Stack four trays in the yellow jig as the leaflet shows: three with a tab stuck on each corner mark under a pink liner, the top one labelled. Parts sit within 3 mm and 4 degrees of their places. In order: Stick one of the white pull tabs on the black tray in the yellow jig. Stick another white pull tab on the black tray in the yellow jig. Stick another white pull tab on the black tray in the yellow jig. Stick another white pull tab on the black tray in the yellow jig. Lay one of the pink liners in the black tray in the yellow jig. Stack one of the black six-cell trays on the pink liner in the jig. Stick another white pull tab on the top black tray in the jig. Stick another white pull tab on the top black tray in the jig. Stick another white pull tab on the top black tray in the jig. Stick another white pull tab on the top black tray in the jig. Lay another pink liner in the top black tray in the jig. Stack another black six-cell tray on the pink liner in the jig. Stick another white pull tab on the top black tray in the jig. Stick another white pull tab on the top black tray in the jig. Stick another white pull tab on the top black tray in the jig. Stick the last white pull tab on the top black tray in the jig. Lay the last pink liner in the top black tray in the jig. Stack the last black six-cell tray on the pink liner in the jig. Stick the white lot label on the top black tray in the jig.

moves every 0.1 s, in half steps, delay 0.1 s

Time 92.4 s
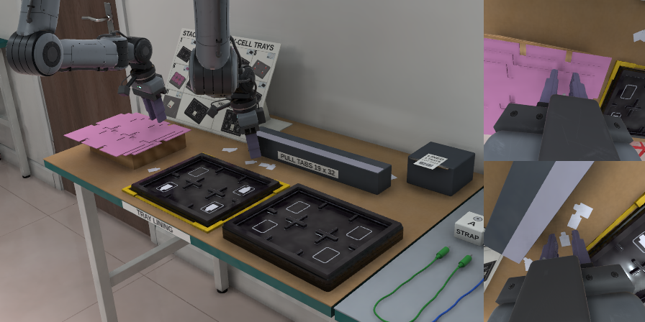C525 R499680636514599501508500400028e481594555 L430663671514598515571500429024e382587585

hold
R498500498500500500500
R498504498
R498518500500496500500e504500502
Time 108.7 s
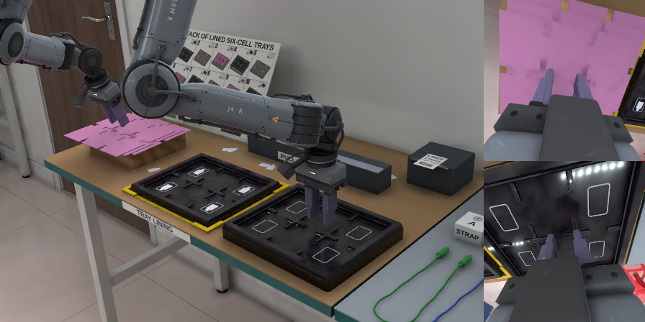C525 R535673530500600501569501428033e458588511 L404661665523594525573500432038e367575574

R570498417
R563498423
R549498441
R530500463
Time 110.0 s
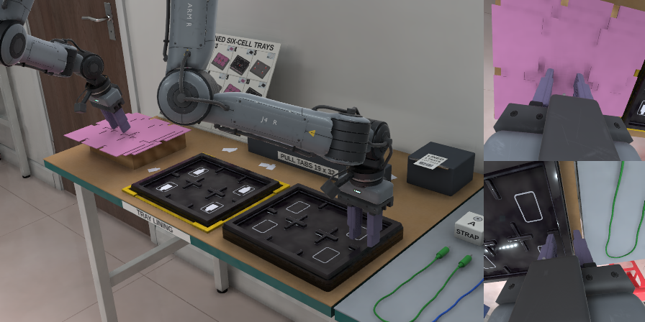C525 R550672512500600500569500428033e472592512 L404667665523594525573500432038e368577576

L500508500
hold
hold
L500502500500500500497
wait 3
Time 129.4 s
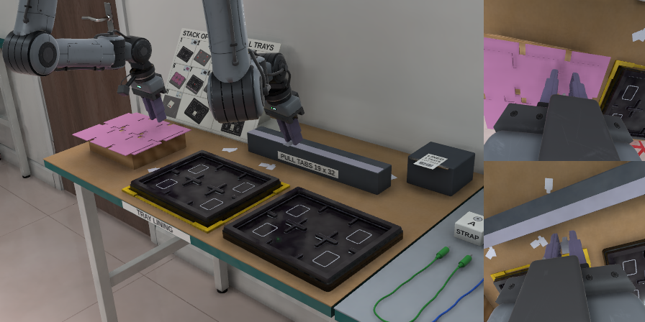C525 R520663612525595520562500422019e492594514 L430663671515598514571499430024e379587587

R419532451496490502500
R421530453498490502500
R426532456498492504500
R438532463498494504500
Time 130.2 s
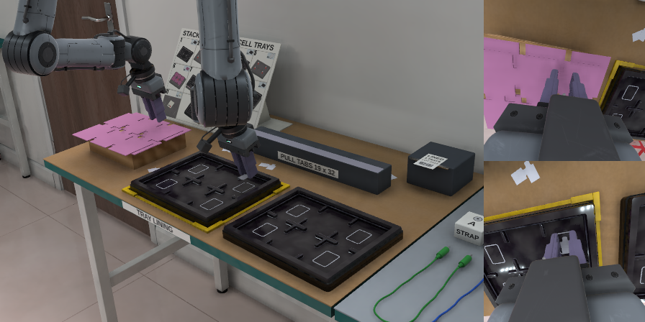C525 R494676597520596520570500429019e486591505 L430663671515598514571500430024e379587587

hold
hold
R500512502498500500507
R500522502498498500500
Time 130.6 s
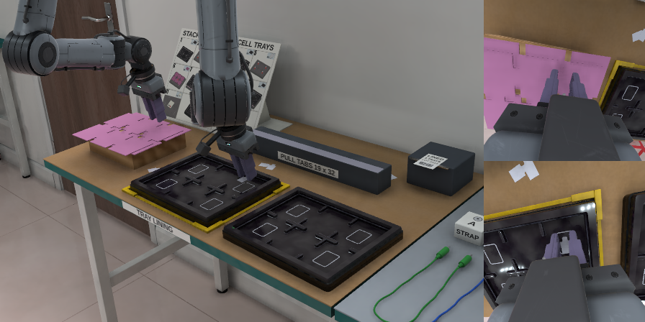C525 R494677597520596519570500429019e486592505 L430663671515598514571500430024e379587587

R500522502e502502504
R500516498
R500510498
R500506500500500500510
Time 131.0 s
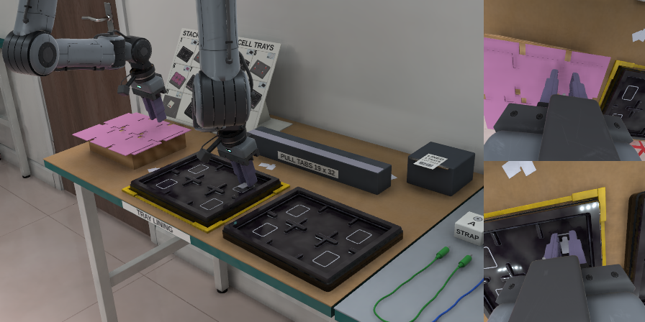C525 R494681597520596519571500429019e486592506 L430663671515598514571500430024e379587587

R500502500500500500506
hold
hold
hold
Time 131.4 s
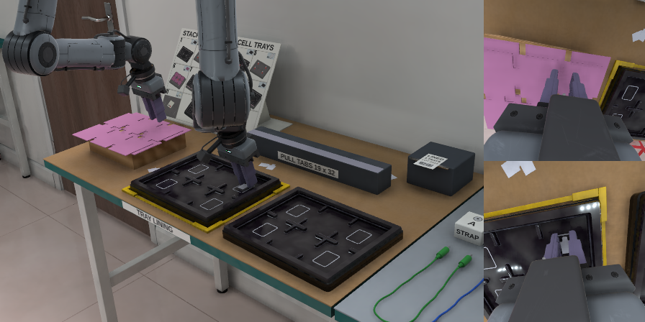C525 R494681597520596519571500429025e486592506 L430663671515598514571500430024e379587587

hold
R498500498500500502500
R487498489489500511500
R478494479480500518500
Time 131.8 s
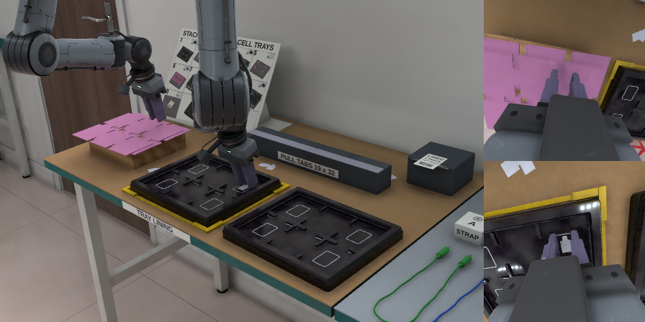C525 R492681596516597516571500429025e485592506 L430663671515598514571500430024e379587587

R485494486486500515500
R495498493495500506500
hold
R500500500500500500488
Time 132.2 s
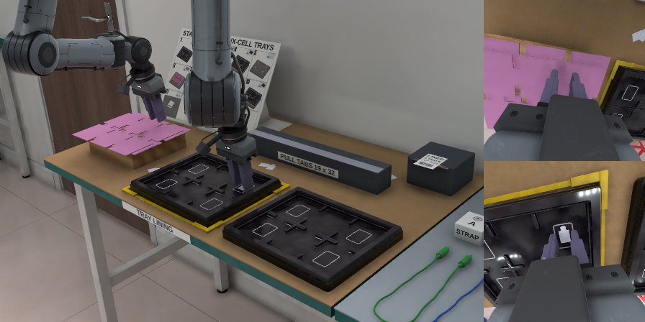C525 R490680594510599510571500429025e483592506 L430663671515598514571500430024e379587587

hold
hold
hold
R500500500498500502500
R500506500489500511500
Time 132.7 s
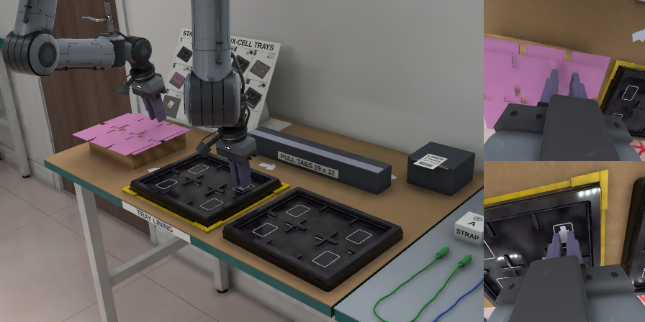C525 R490680594510599509571500429013e482592507 L430663671515598514571500430024e379587587

R500512500480500518500
R500514502484500514500
R500514502
R500510498
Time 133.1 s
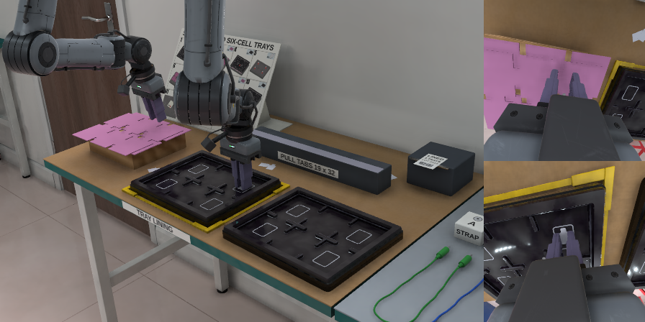C525 R490682595500600499571500429013e477593513 L430662671515598515571500430024e379587587

hold
hold
R500486498500500500515
R504462500
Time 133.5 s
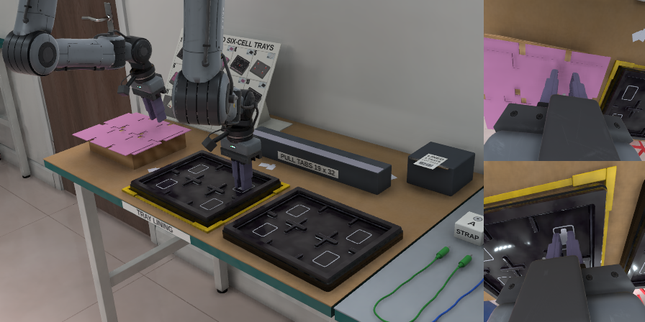C525 R490681594500600499571500429013e477593512 L430663671515598514571500430024e379587587

R511444507502502498500
R521442514502506498500
R537452530502508498500
R555462546502512496500
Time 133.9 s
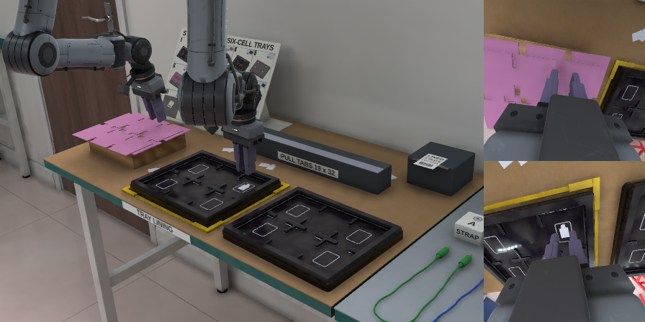C525 R495670598501600501568500427028e481593511 L430663670515598514571500430024e379587587

R570468558502514496500
R574468561502516496500
R572470558502516496500
R572474556502514496500
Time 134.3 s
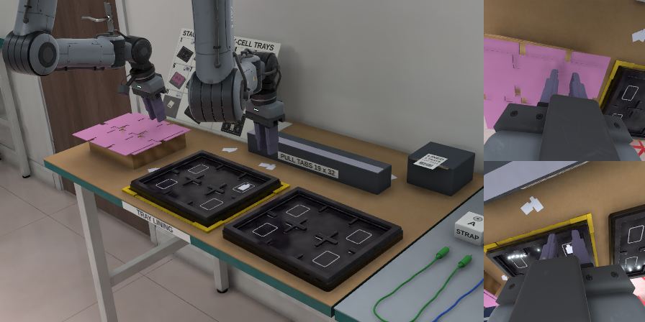C525 R511663610504600502559500419028e485596523 L430663671515598514571500430024e379587587

R574482559503514494500
R574490561503516494500
R576496561505518494500
R578498561505516494500
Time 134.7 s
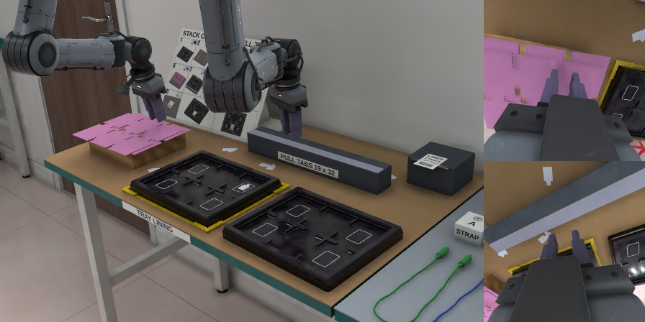C525 R528660623508600504549500413028e491596538 L430663671515598515571500430024e379587587

R576500561503516494500
R570504558502514496500
R557516545502512496500
R541530533502510496500
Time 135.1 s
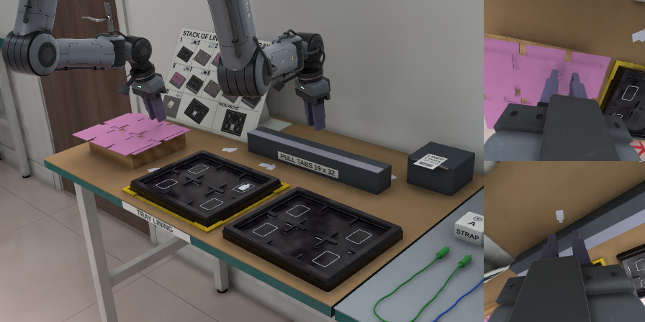C525 R543662635511599505539500408028e498594553 L431662671515598515571500430024e379587587

R524554519
R513572511500502498500
R506570505
R504554502
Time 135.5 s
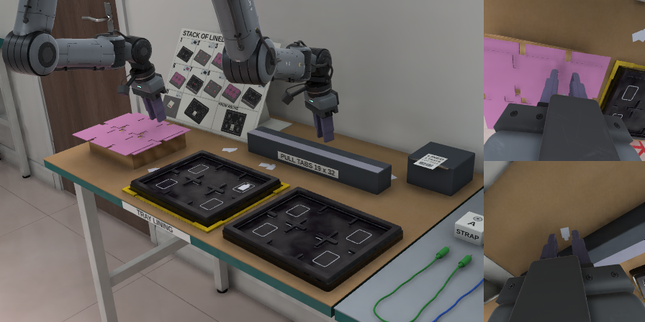C525 R547675638513599504536499407028e499591562 L430663671515598515571500430024e379587587

R502530500
hold
hold
hold
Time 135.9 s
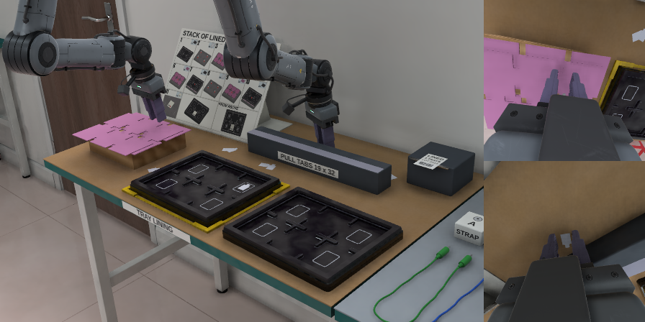C525 R547679639513599505536500407028e500590563 L430663671515598514571500430024e379587587

hold
hold
R500518500500502500500
R500534500
R500528502
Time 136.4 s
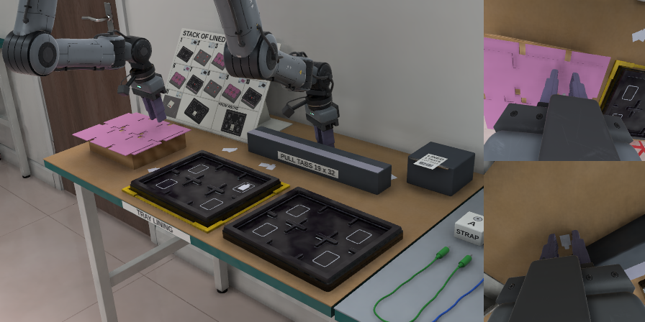C525 R547683638513599504536499407028e500589565 L430663671515598514571500430024e379587587

R502514502
hold
hold
hold
R498502498502500500497
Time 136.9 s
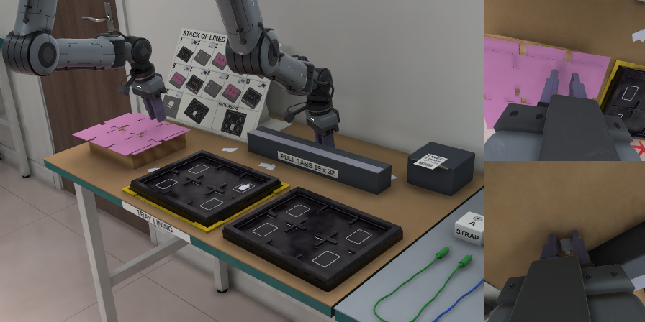C525 R547685639513599504536500407028e501589567 L430663671515598514571500430024e379587587

hold
hold
R500502500498500500496
hold
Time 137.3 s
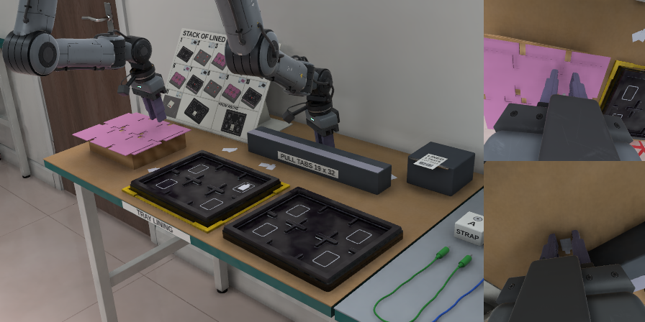C525 R548685638513599505536500407023e501589566 L431663671515598514571500430024e379587587

R498502502500500500497
hold
R498502500500500500497
hold
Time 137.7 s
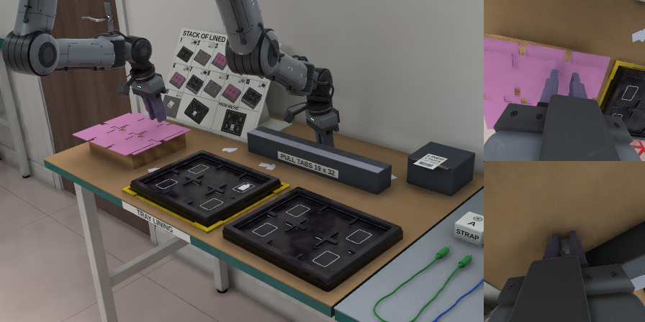C525 R547685639513599505536500407019e501589566 L430663671515598514571500430024e379587587

hold
hold
hold
R500502498506500487496
R500500498511500475509
